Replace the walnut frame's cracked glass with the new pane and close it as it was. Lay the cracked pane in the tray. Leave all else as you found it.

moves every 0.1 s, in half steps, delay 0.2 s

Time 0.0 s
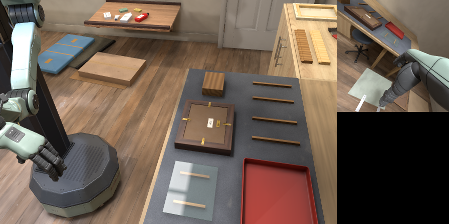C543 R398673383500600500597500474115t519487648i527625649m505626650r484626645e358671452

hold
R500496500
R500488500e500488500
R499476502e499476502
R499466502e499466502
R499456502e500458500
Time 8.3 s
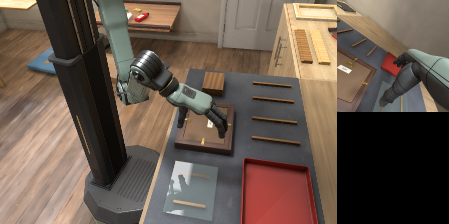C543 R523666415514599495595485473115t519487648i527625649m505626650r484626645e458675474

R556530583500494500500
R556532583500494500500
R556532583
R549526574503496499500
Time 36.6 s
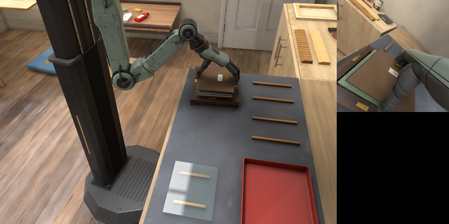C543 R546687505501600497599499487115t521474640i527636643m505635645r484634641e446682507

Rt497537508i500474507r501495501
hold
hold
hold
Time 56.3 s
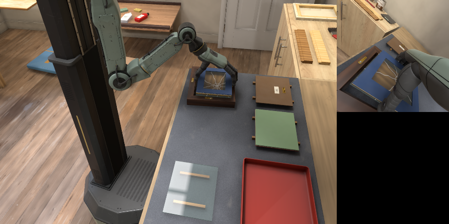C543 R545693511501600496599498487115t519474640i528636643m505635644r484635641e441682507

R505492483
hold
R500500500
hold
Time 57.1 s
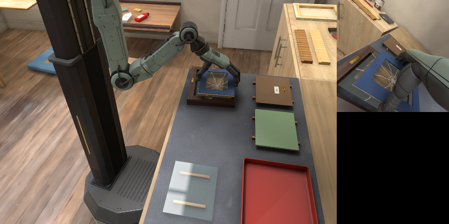C543 R548692505501600496599498487115t519474640i528636643m505635644r484635641e444682507

R548502420
R552502411500502500500
R552500409
R551502409498502499500
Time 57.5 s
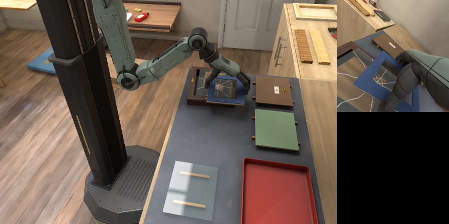C543 R557692490501600497599499486115t519474640i528636643m505635644r484635641e455681505

R551504409
R552504409498502499500
R552506409498504499500
R552506411
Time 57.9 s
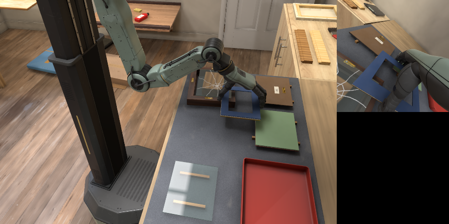C543 R569693470500600497599499485115t519474640i528636643m505635644r484635641e468678497

R552506411499502497500
R552508409499502497500
R552508409
R551508413498502499500
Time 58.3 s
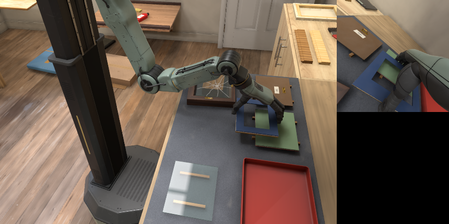C543 R582695447500600497599499483115t519474640i528636643m505635644r484635641e480673487

R548510419
R538516438499502497500
R524520460
R512514483
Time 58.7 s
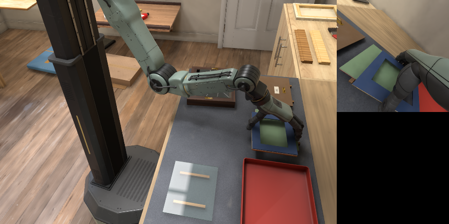C543 R591698431500600497598499482115t519474640i528636643m505635644r484635641e490665477

hold
hold
R499500502498502499500i499475507m502488503
hold
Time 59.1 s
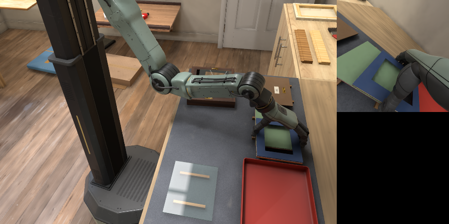C543 R592699429501600497598499482115t519474640i528636643m505635644r484635641e490665476

hold
hold
R499504502
R499510502500502500500
R500512500
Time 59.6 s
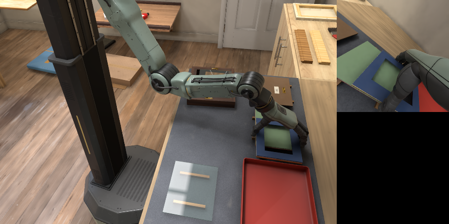C543 R592700429501600496598498481115t519474640i528636643m506635645r484635641e490665477

R500508500
hold
hold
R500504500t502530509i499482506m500491502r500496501
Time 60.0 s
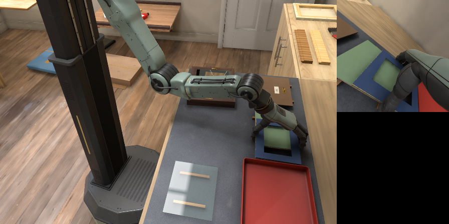C543 R592701429502600496598498481115t519474640i528636643m506635645r484635641e490665477

Rt499509504i500494503m500497501r500499500
Rt499500500i501500500m500501500r500501500
Rt499500499i500500499m500501499r500501499
Rt497500499i500500499r500501499
Rt497499499m500500499r500501499
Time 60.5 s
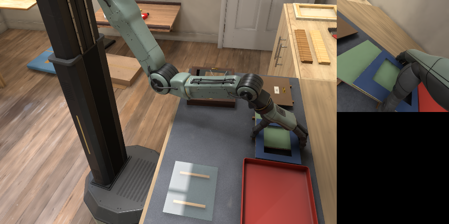C543 R592702429502600496598498481115t520472640i528639641m506637644r484637640e490665477

Rt499497498i500501499m500502498r500503498
Rt498494496i500505495m500508493r500504496
Rt498493495i500508493m500509492r500509493
Rt502496497i500505495m500506495r500507494
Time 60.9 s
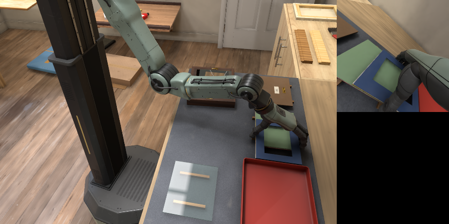C543 R592702429501600496598498481115t517467636i528642637m506642639r484641636e490665477

Rt503500500i500501499m500502499r500504497
hold
Rt501502501
hold
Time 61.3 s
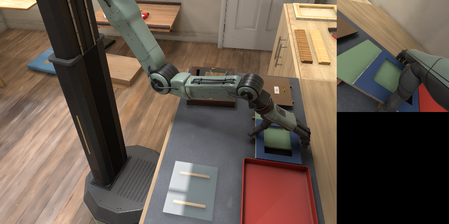C543 R592702429501600496598498481115t519465635i528645635m506646636r484646632e490665477

hold
R498478504
R493458510
R477460538t500499500
R460476568
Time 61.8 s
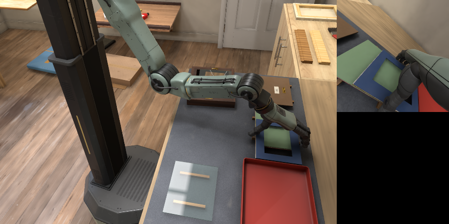C543 R591698430501600496598498481115t519466635i528645635m506646636r484646632e490665477

R453488584500498500500
R448492589501496503500
R448496591
R448498589502498501500
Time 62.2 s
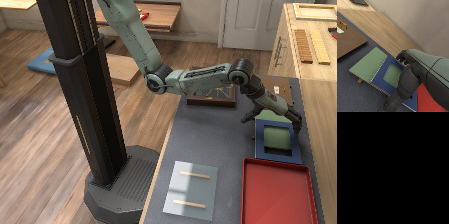C543 R583693445502600496598497481115t519465635i528645635m506646636r484646632e481672487

R448498589502498501500
R448496591i500501500r500501499
R448496591501498503500
R448498591501496503500
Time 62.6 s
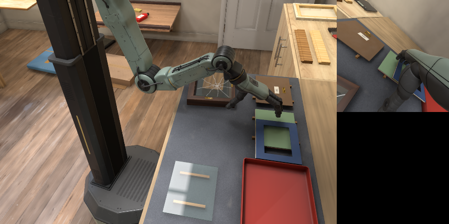C543 R572692464502600496598497483115t519465635i528645635m506646636r484646632e469678497

R448500589
R448500589502498501500
R448500591502498501500
R448502591501496503500
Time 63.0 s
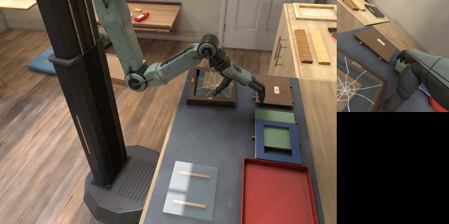C543 R560691484502600496599498484115t519465635i528646635m506646636r484647631e456681504

R449502587
R452502581
R463508565502498501500
R475512542
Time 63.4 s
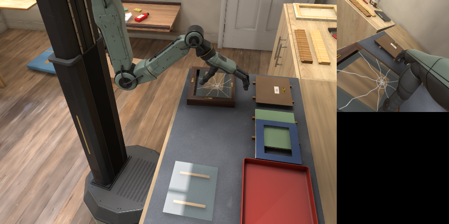C543 R549691503501600495599498486115t519465635i528646635m506646636r484647631e445682507

R489510519
R498504506
hold
hold
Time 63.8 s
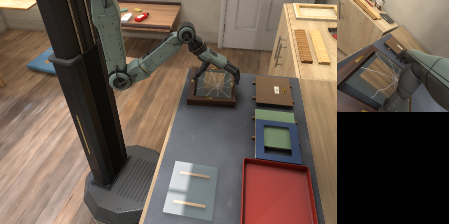C543 R544693511501600496599498487115t519465635i528646635m506646636r484647631e440682507

hold
R509506500
R516514498500502500500
R516516498
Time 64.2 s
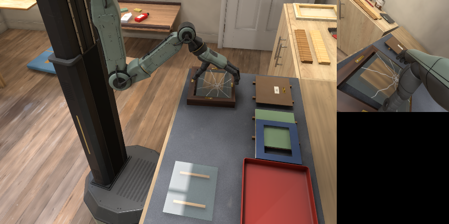C543 R545694511501600496599498487115t519465635i528646635m506646636r484647631e441682507

R511514500
R504512500
R502510501
R507508499
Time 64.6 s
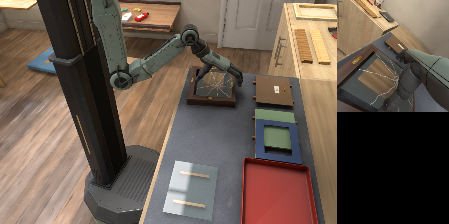C543 R548696511501600496599499486115t519465635i528646635m506646636r484647631e442682507

R514504497
R519502497
R519502497
R517502496
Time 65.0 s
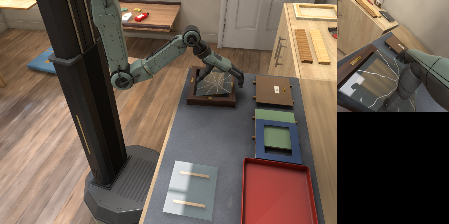C543 R550697510500600496599499486115t519465635i528646635m506646636r484647631e444682507

R517502496t500501500
R512496497
R507488499
Rt500503502
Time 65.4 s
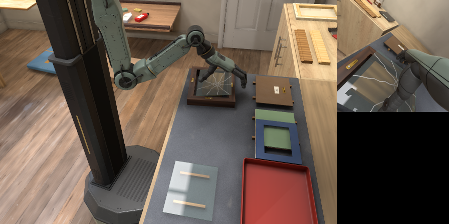C543 R553696510500600496599499486115t519464634i528646635m506646636r484647631e448682507

R498496499
hold
Rt500499500
hold
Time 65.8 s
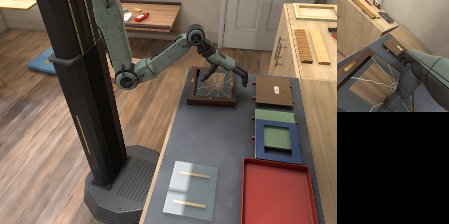C543 R553695510501600496599498486115t519466635i528646635m506646636r484647631e448682507

hold
R488500502
R477500503
R474502504
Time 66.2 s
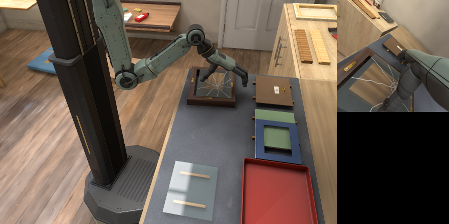C543 R552695510501600496599498486115t519465635i528646635m506646636r484647631e447682507

R479504504
R488508502
R497512501
R507510499t500501500
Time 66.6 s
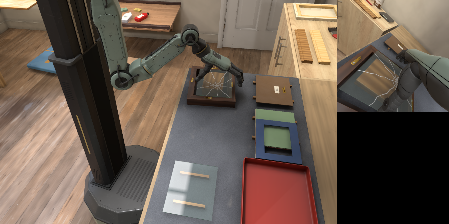C543 R548696510501600496599498486115t519464635i528646635m506646636r484647631e442682507

R514504497
R517502496
R519502497
R519502497t500505503
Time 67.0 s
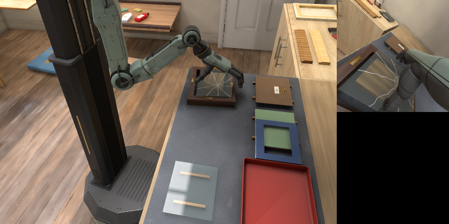C543 R550697510500600496599499486115t520462633i528646635m506646636r484647631e444682507

R517502496t500505503
R512494497t500506503
R505486498t500506504
Rt500504502
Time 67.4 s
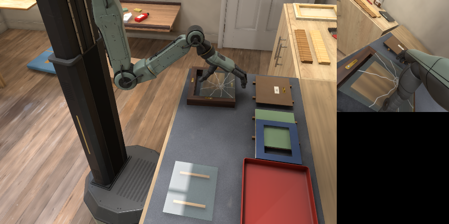C543 R553696510500600496599499486115t519464634i528646635m506646636r484647631e448682507

R500496500t500499500
hold
Rt500498499
hold
